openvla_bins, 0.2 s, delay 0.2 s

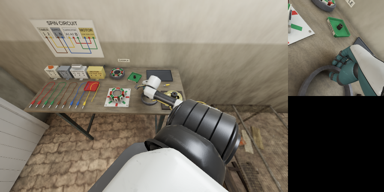R 15 -37 868, 0 61 79, -29 -76 59, 20, tips 15 30 125, 21 64 125, 4 64 125, -13 65 122, -28 67 109. Base. Head -49 52. Camera 685, 0 -61 -79

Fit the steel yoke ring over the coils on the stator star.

128 128 128 128 128 128 51 128 128 128 128 128 128 128 128 128 128 128 128 128 128 128 128 128 128 128 128
